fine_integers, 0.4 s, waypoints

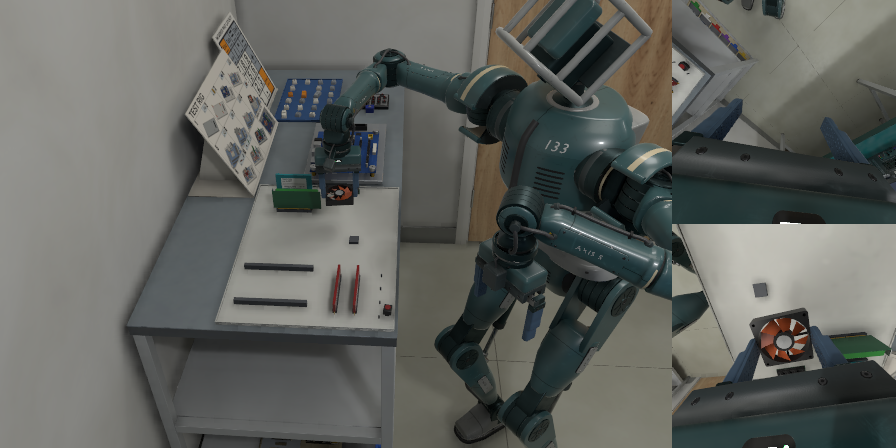R 374 -371 969, 0 1 -100, 88 -48 0, 69. L 413 262 1115, 0 0 -100, 0 100 0, 110. Base. Camera 1015 811 1916, -37 -70 -62, -87 50 -4
37441,-37089,96883,-27004,-16006,-112,6880,41309,26229,111454,1,-31410,12,11000,0,0,0

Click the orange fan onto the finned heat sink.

29939,-50459,96889,-27492,-15219,-94,5881,41304,26239,111463,0,-31416,1,11000,15,15,1
